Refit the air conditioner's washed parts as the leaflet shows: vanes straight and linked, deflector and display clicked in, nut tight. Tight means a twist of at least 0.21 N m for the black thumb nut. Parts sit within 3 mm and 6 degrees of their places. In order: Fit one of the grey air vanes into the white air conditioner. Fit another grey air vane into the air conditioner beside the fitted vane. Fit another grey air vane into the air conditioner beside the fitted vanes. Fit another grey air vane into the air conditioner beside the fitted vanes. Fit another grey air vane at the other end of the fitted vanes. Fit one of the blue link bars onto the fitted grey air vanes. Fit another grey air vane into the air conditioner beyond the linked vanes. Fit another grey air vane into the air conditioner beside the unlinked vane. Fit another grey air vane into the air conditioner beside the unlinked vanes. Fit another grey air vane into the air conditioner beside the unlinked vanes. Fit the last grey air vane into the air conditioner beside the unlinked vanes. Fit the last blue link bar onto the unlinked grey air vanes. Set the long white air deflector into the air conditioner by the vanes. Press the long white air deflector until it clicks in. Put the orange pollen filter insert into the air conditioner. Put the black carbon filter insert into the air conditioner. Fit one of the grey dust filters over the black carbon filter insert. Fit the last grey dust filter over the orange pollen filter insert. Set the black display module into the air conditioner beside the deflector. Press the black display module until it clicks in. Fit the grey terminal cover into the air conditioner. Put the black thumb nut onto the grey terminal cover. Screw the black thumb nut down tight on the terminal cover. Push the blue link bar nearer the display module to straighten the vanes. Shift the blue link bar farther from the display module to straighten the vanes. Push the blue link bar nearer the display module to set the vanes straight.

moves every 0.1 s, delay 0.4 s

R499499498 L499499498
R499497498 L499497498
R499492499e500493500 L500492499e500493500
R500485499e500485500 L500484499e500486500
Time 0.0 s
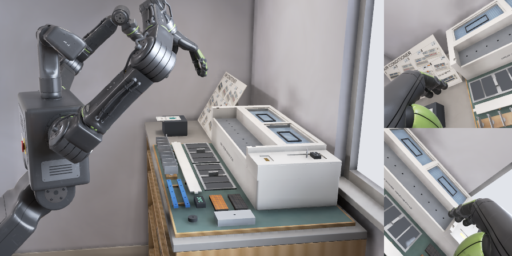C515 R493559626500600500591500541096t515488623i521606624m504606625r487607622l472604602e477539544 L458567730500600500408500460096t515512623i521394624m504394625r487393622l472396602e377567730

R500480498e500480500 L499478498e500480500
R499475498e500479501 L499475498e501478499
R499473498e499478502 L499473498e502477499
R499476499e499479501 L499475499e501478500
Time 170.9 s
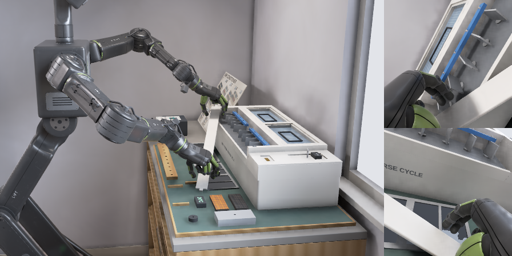C515 R511649642517594529598488483052t515513624i524580626m506581625r491541566l479539559e448585565 L525618741520594528403515518052t515487624i524420625m506420625r490460566l479461560e441547784

R501500500501498505500t500507500i500497500m500498500 L500501501500498505500t501492500i499503500m500503500r500500499l500500499e506495492
R501500500501498506500t500502500i500498500m500497500 L500501500501498506500t500497500
R500501500501498506500t500507500i500497500m500497500r500500499 L500501500501499506500t501491499i499505500m500504499
R500500501501498506500t500498500i500500499m500499500r500499500 L500500500500499505500t500502500i500501500m500501500l501500500
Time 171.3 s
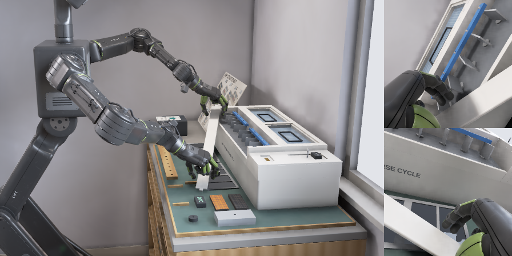C515 R511650642519594529597486482052t515513624i524580626m506581625r491541566l479539559e448586565 L525618741520594528403515518052t515487624i524420625m506420625r490460566l479461560e441547784

R500500501500498505500t500498500i500501500 L500500500500499504500r500500501
R499499501500498503500i500501500 L499500500500499503500m500499501
R499499500 L499499501
hold
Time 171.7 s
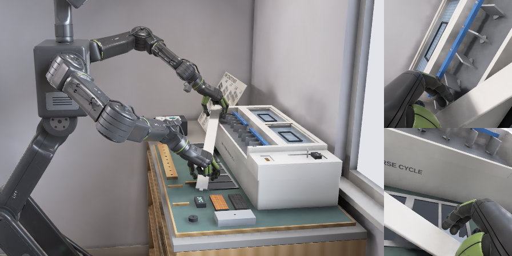C515 R511650642510595531599494485045t515518624i524577626m506578625r491541566l479539559e449584565 L525619741511595530401507516044t515481624i523423625m506423625r490460566l478461559e444545781

hold
Rt500506500i500494500m500494500 Lt500494500i500505500m500506500
Rt500502500i500497500m500497500 Lt500498500i500500501m500501499
Rt501507499i500498500m500498500r499501499l500500499 Lt500492499i500503500m500504499r500499498l500500499
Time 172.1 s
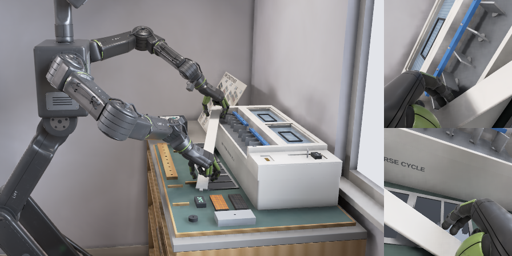C515 R511651642505595531599499487047t515516624i524578625m506578625r491540566l479539559e449583565 L525620741506595530401502514046t515484624i523423625m506422625r490460566l479461559e445545780

Rt500504500i500496500m500496500r499500500l500500501 Lt500496500i500505500m500505500r500499500l500500501
Rt500504500m500495500l500500501 Lm500504501l500500501
Rt500499500i499500500m500499500r500500501 Lt500499500i500501500m499500500
Rt501508498i499498499m500498499r500500499l500500499 Lt501490498i500502499m500502498r500500498l500499498
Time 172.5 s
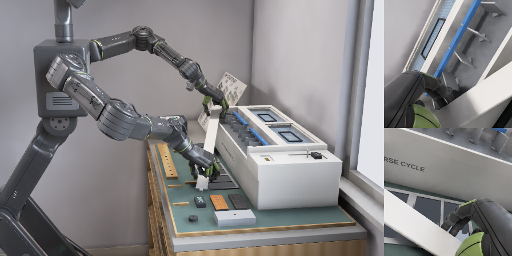C515 R511651642505595531599499487040t515519624i524574625m506574625r490540566l479539559e449583565 L525620741506595530401502514041t515481624i523425626m506425625r490460566l479461559e445545780

Rt501516497i499495499m500495498r500500497l501500497 Lt501483497i499506499m500505498r500500497l501500497
Rt502519495i500492498m500492497 Lt501482496i499508498m500508498r500500497l501500497
Rt501517496r500500497l501501497 Lt501483496i499510498m500509498r500500497l501500497
Rt501518496i499490498m499491497r500500497l501501497 Lt501483496m500510497r500500497
Lr500500497l500500498
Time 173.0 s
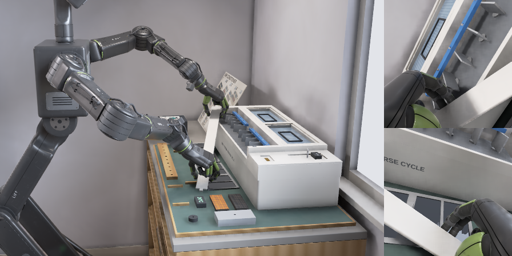C515 R511651642505595531599499487037t515521624i523573625m506573625r490540565l478539559e449583565 L525620741506595530401502514036t515478624i524427625m506427625r490459565l479461559e445545780

Rr500500497l500500498 Lr500500497l500500498
hold
Rm500491498r500501497l500500498 Lm499509498r500499497l500499498
R499498500
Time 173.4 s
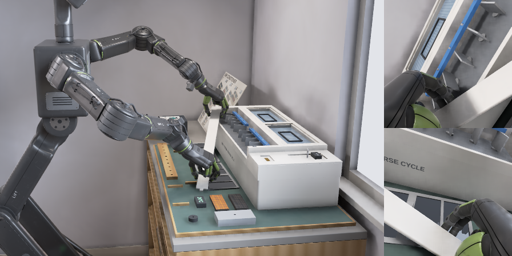C515 R511651642505595531599499487035t515523624i524573625m506573625r490540561l479540555e449583565 L525620741506595530401502514035t515477624i524427625m507427625r490460561l479461555e445545780

R499495500 L499498500
R500492499499501499500r500501498l500501499 L499497500499500499500r499499499l500499499
R500491499498501499500 L499496500
R499491499 L499495501498500499500
R499491499499500500500r500502499l500501499 L499495501r500499499l500499499
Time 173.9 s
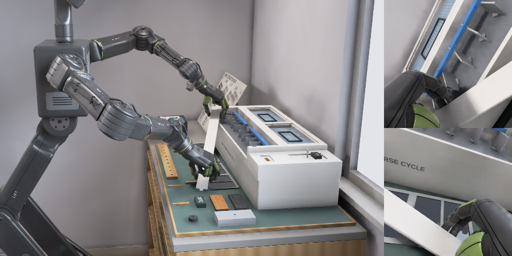C515 R511651642505595531599499487035t515523624i523572625m506572625r490540558l479540553e449583565 L525620741506595530401502514035t515477624i524427625m506427625r490459558l479460553e445545780

R500491499498500500500 L499496500
R500494499 L499497500499500500500
hold
hold
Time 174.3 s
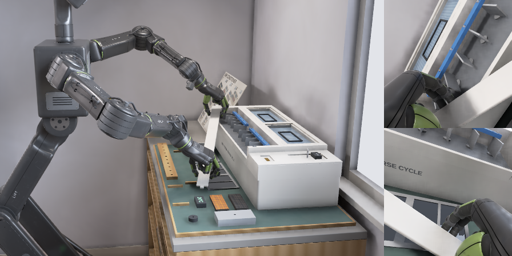C515 R512648642506595529599498486035t515522624i523572625m506572625r490541556l478541552e449581564 L525619741507596528401503514035t515477624i524427625m506427625r490458557l478459552e444544780

R501488498498499500500e503492500 L499497500498500500500
R504477495495499499500e505485499 L500495501495499499500
R506472495494499499500e505487500 L501494501493499499500
R506472495494498500500e505487501 L501495502493499500500
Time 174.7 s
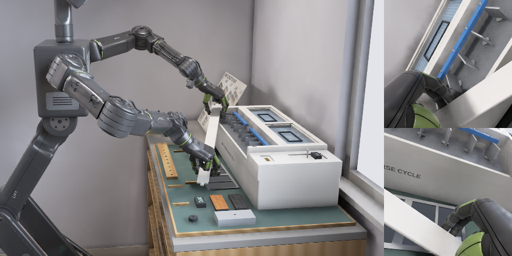C515 R512646641506596528599498486035t515522624i523572625m506572625r490543556l478542551e450581564 L525618741507596527401504514035t515477624i524427625m506427625r490457556l478458551e444544781

R507471495493498500500e506487502 L502495501494498500500
R508471495493498500500 L502495501494498500500
R510473496494498500500 L502495501494498500500
R513474497494497500500 L503495502494497499500
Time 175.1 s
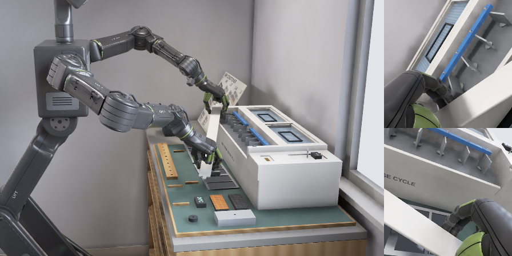C515 R514638639506597522599496488035t515522624i523572625m506572625r490543556l478542551e451576564 L526617741508597521401505513035t515477624i524427625m506427625r490457556l478458551e442545783

R517476497494496500500 L503495502494496499500e500499500
R520477497495495500500 L502495501495495500500
R522479498495495500500 L503496501496495500500
R524481498496495499500 L504498502496495500500
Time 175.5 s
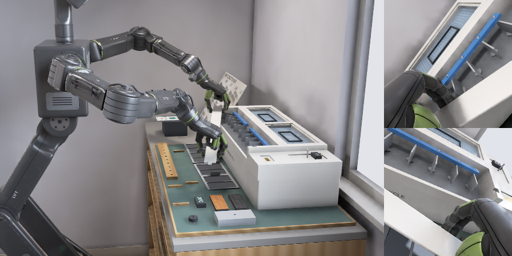C515 R518626637506599513600495491035t515522624i523572625m506572625r490543556l478542551e453571565 L527615741507599512401506510035t515477624i524427625m506427625r490457556l478458551e441545784

R525484500497495499500 L504499502496494500500
R525488500497494499500 L504499502497494500500
R525493500498494499500 L504498502499494499500
R525497500499494500500 L503498501500494499500
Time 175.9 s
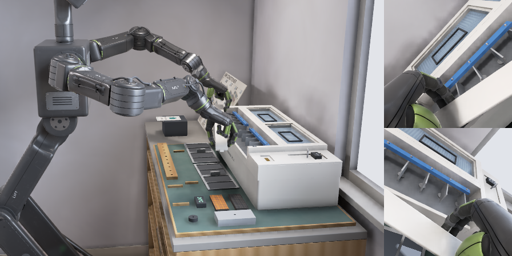C515 R526617636505600505600495499035t515522624i523572625m506572625r490543556l478542551e457567568 L529614741507600505400507503035t515477624i524427625m506427625r490457556l478458551e441545784

R525500500500494500500e511497513 L503500501500493500500
R523501501500495499500 L503501501500494500500
R513500500
R503499499500499499500 L499499501500499500500
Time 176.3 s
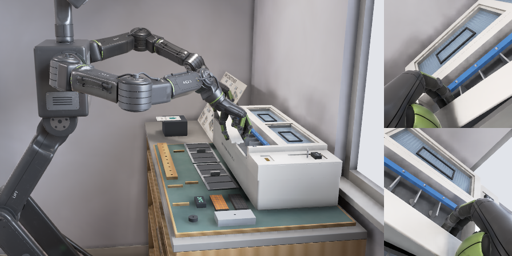C515 R538612636505600502600494508035t516522624i523572625m506572625r490543556l478542551e461565572 L531614741507600501400507494035t516477624i524427625m506427625r490457556l478458551e442546783

R499499499
hold
hold
R501503499500500500500 L498500501501499500500
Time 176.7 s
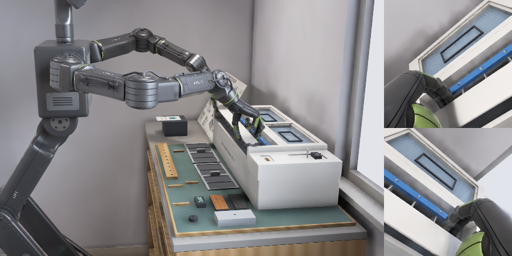C515 R547613637505600502599495515035t516522624i523572625m506572625r490543556l478542551e465564577 L533614741507600501401507487035t516477624i524427625m506427625r490457556l478458551e444546781

R503505499501499500500 L497500501502498500500
hold
Rt499518496i500491499
L498499501
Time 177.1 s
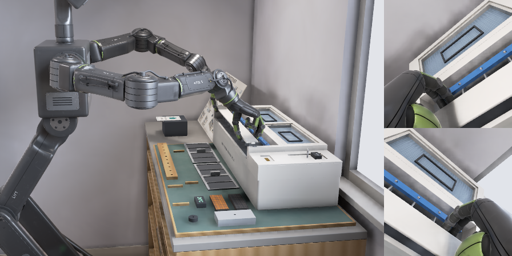C515 R547612637506600502599494516035t516522624i523572625m506572625r490543556l478542551e465564577 L533614741507600501401507486035t516477624i524427625m506427625r490457556l478458551e444546781

hold
R499500499
R500502499 L499502501
R500505499 L499504501
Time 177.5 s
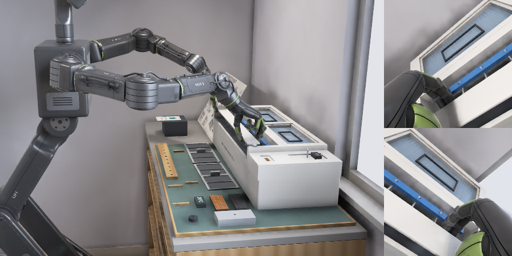C515 R548614637505600503598494517035t516523624i524573625m506572625r490543556l478542551e465565577 L533614741507600502401507485035t516477624i524427625m506427625r490457556l478458551e444546781

R499506499 L498505500
R498505498 L498505501
R498505498
hold
hold
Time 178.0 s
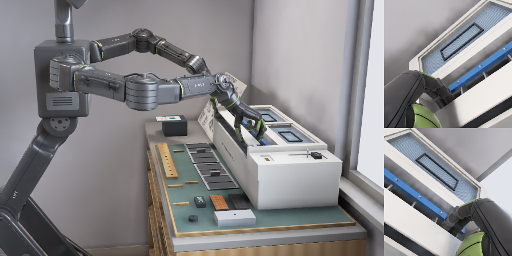C515 R549615637506600503598494517035t516523624i524573626m506572625r490543556l478542551e465566577 L533615741507600502401507485035t516477624i524427625m506427625r490457556l478458551e444547780

R498502498
R498500498
R498500498
R497500498
R497502499
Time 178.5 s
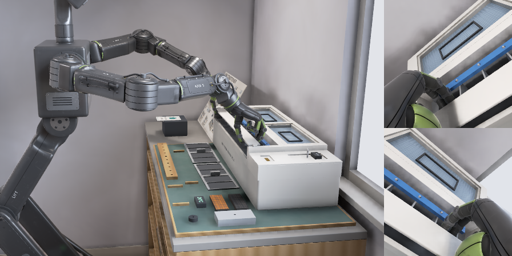C515 R549615637506600504598493517035t516523624i524573626m506572625r490543556l478542551e465566577 L533617741507600502401507485035t515477624i524427625m506427625r490457556l478458551e445548780

R498503499
R498504499
R498503499
R499502499
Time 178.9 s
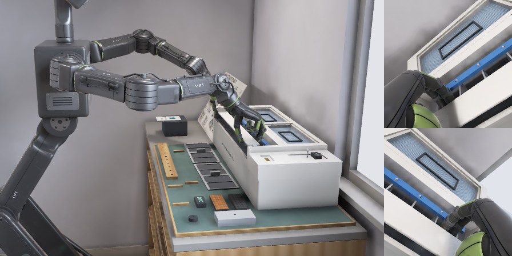C515 R548615637506600503598494517035t516523624i524573626m506572625r490543556l478542551e465566577 L533617741507600502401507485035t515477624i524427625m506427625r490457556l478458551e445548780

hold
hold
R498501499t499513497i499493499m500493498 L499500501t500487497i499507499m500507498
R498502499t499504499i500498499m500498499 Lt500495499i500502499m500503499
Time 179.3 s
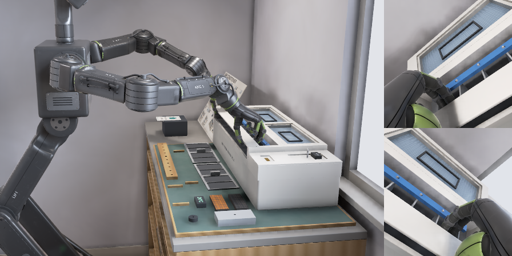C515 R548616637505600503598494517035t516523624i524573626m506573625r490543556l478542551e465566577 L533617741507600502401507485035t515477624i524427625m506427625r490457556l478458551e445548780

Rt500499500i500501500m500501500 Lt500501500i500499500m500499500
Rt500497500i500503500m500503500 Lt500503500i500497500m500497500
R499500499t500495500i500505500m500505500 L498499501t500505500i500495500m500495500
R499498500t500493500i499505500m500506500r500498504l501498502 L498498500t500506500i500495500m500495500r500500503l501502502
R499494501500500500500t500495500i499502500m500503500r500499504l501497503 L499494499499500500500i500498500m500498500r500501504l501503504
R499490501499501501500r500498507l500499504 L500490499499501502500t500502500r500502507l500501504
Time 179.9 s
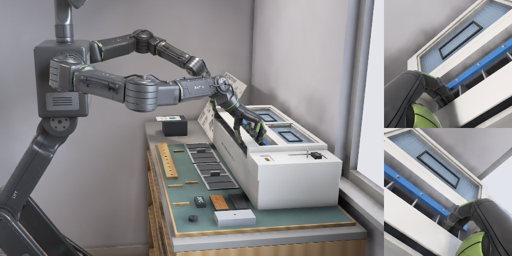C515 R548616637506600503598494517038t516521624i525574626m507574625r490543556l478542551e465566577 L533617741507600502401507485038t516479624i524426625m506426625r490457556l478458551e445548780

R499488501499501502500t499500500m500499500l500499503 L500489500499501502500r500501504l500501503
R497489501499501502500r500500504 L498490500499501502500r500499503e500493498
R485492498r500500502l501500502 L485493499r500500502l500500502
R474496497r500500502l501500502 L474496496r500501503l501500502
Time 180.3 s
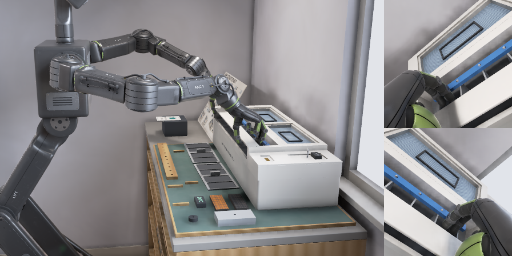C515 R548616636505600503598494517049t516515624i524579626m507580626r490541559l479540553e465566577 L533616741507600502401507485048t515484624i524421625m507421625r490458559l479460553e445547781

R478500497 L479500497
R491502499r500500501l500500502 L491503499l500500502
R500505500 L499505501l500500502
R501506501 L501506501
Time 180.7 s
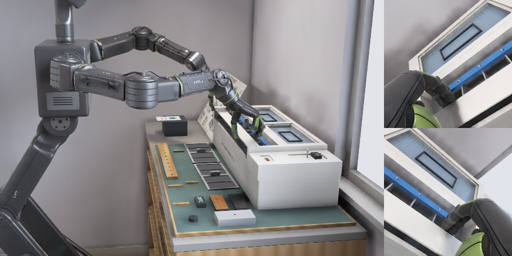C515 R546612636503600502599497515048t515515624i524579626m507579626r490541564l478539556e465564576 L531613740504600501401504486048t515485624i524422625m506421625r490459563l478461556e443544781

R499506501l500500501 L500505500
R498508501 L498507500
R499510501 L499509500
R499512501 L499511500m500498501
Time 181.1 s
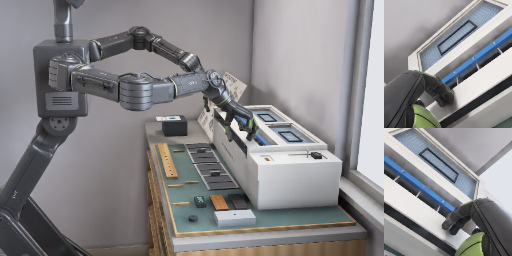C515 R541613635504600502599496515047t515515624i523577625m506578625r490541566l479539559e462565573 L526614740504600501401504486047t515485624i524422625m506423625r490460566l478461559e441545784

Ri501502500
Rm500502501 Li500498501
R499506501 L499505501m500497501
R499502501i501503500 L499501501
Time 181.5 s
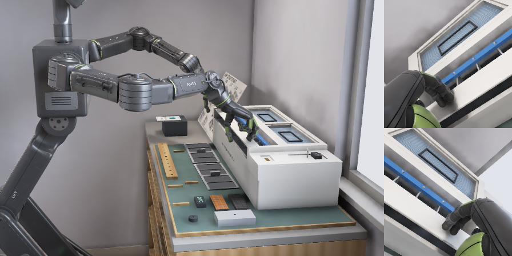C515 R541613635505600502599495515047t515515624i523577625m506577625r490541566l479539559e462565573 L526614739506600501401506486047t515485624i524423625m506423625r490460566l479461559e442545784

R499498501i501503501m500502501 L499497501m500497501
R501494501 L501494501
R512494503m500503501 L512494502e507497491
R522496504i500499500m500501500e514496518 L522496504m500501500e512499485
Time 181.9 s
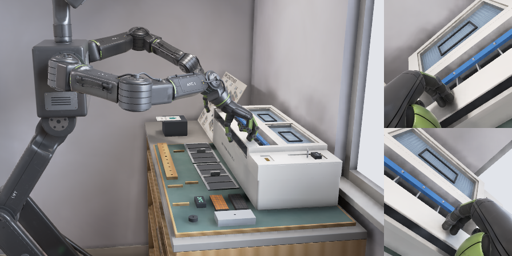C515 R541613635505600502599495515047t515515624i523577625m506578625r490541566l479539559e462566573 L526614739505600501401505486047t515485624i524422625m506422625r490460566l479461559e442546784

R517498503i500498499m500499499 L517498503i500501499e510504489
R506498501 L506499501e504504496
R499498500m500499500 Lm500501500e502501498
hold
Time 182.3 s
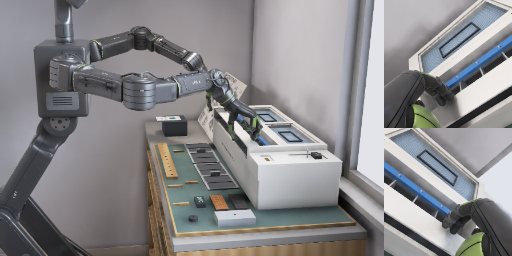C515 R545612636503600502599497515050t515515624i524580626m506580626r490541566l479539559e464565575 L530613740504600501401504486049t515485624i524421626m506420626r490460566l479461559e442545782

hold
hold
R500503500 L499503501
R499507501 L499507500500500501500
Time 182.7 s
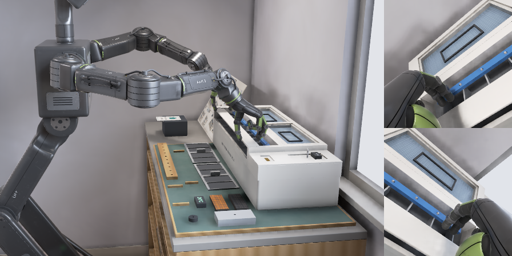C515 R548612636503600502599497515048t515515624i524578625m506579625r490541566l479539559e466564578 L533613741503600501401504486048t515485624i524422625m506421626r490460566l479461559e445545780

R499508501 L499509500
R499508500t500506500i500494500m500494500 L499508500t500494500i500505500m500507499
R499505500t500502500i499499501m500499500 L499504500t500498500i500501500m500502499
Rt501511499i499495500m500495499r500500499l500500499 L499501500t500489499i500505500m500505499r500500499l500500499
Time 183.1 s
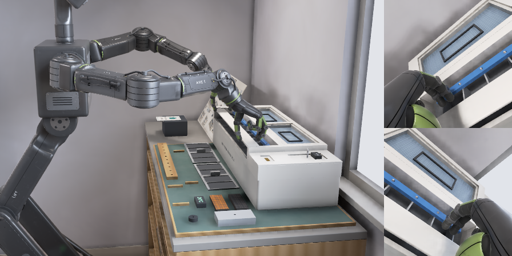C515 R548613636503600502599497515048t515515624i524578625m506578625r490541566l479539559e466564578 L533613741504600501401504486048t515485624i524422625m506421626r490460566l479461559e445545780

Rt500504500i500495500m500495500r500500501l501500500 Lt500496500i500504500m500504500r500500501l501500500
Rt500499500m500495500 Lt500502500
R499499500t500502500i500499500m500499500r500500501l500500501 Lt500499500i500500501m500501500
Rt501514497i499495499m500495498r500500498l500500499 Lt501486497i499505499m500505498r500500498l500500499
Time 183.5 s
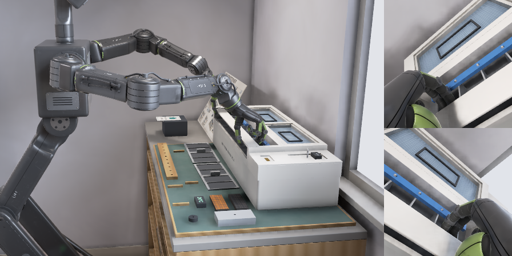C515 R549616636503600502599497515042t515519624i524576626m506576625r490541566l479539559e466566578 L533617740503600501401503486041t516481624i524424625m506425625r490460566l479461559e445547779

Rt502525494i499490498m500491497r500500497l500500497 Lt502475494i499510498m500509497r500500497l500500497
Rt503529491i499487497m500488496 Lt502472492i499512497m500512496r500500497
R499498501t503527492r500500497l501500497 L499498501i499512497r500500497l501500497
R499497501t503528491i498485496m499486495r499500497 L499497501t502472492i499514497m499514496r500500497
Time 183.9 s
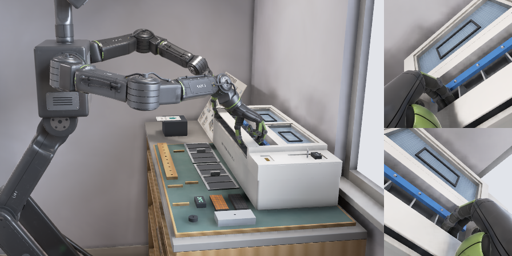C515 R549616636503600502599497515038t515520624i524573625m506573625r490541566l479539560e466566579 L533617741503600501401503486038t515480624i524427626m506428625r490460567l479461559e446547779

R499495501l501501498 L499496501r500500497l501499498
Rr500500497l500500498 L499495500r500500497l500500498
R499495500
Rr500501497l500500498 Lr500499497l500500498
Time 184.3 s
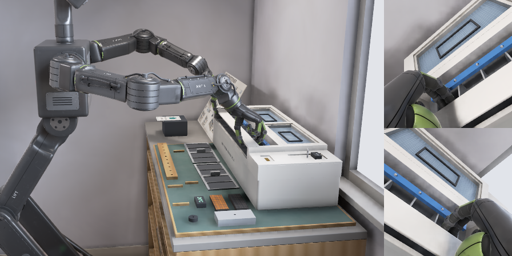C515 R548616636503600501599497515034t515523624i524572625m507572625r491540562l479539556e466566578 L533617740503600501401503486034t516477624i524428625m507428625r490460562l479461556e446547779

hold
hold
R499497501t501515497i499493499m500493498 L499498501t501485497i499507499m500507498
R499499501t500501500i500500501m500499500r500499501l500500501 L499499501t500499500i500499500m500501500r500501501l500500501
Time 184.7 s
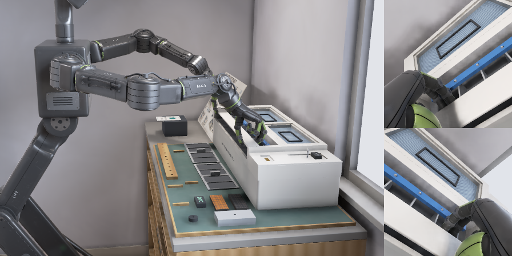C515 R549616636503600501599497515034t515523624i523572625m506572625r490540559l479539554e466566578 L533617740502600501401502486034t515478624i524428625m506428625r490460559l479461554e445547779

Rt500498500i500502500m500502500 L498500501t500502500i500498500m500498500
Rt500496500i500504500m500504500 Lt500503500i500496500m500496500
Rt500494500i500506500m500506500r500500502l500500502 Lt500506500i500494500m500494500r500500502l500500502
R498499500t500498500i500502500m500502500 L499499500i500496500r500500503l500501504
R498490500t500497500i500502500m500502500r500500503l501499502 L498490500t500503500m500498500r500500503
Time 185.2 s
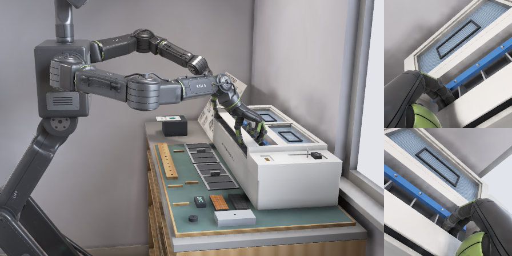C515 R549616636503600502599497515036t515521624i523572626m506572625r490541558l479539553e466566578 L533617741503600501401503486036t515479625i524428626m506428625r491460558l479460553e445547779

R496480498500501500500t500499500r500500504l501499503 L496480500l500500504
R484475487500503500500r500500504 L485473503t500499500r500500502l500500502e490485508
R471477475500504500500r500500502 L473471506r500500502l501500502e482481515
R463482467500505500500r500500502l500500501 L463473508r500500502
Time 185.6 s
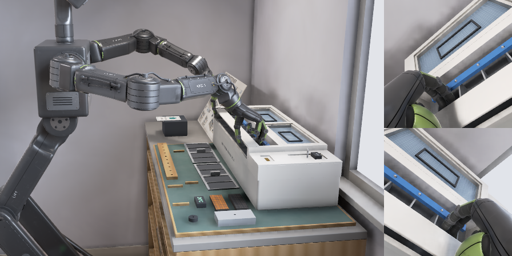C515 R549616636503600502599497515046t515516625i523578626m506577625r490540560l478539555e466566578 L533617741503600501401503486047t515484625i524422626m506422626r491460560l479461555e445547779

R460488465499507501500l500500501 L457480509500500501500r500500502
R459492464499508501500 L455484510
R460494464499507501500l500501501 L455487510r499499501
R460495464499507501500 L455489510r499499501e468496521
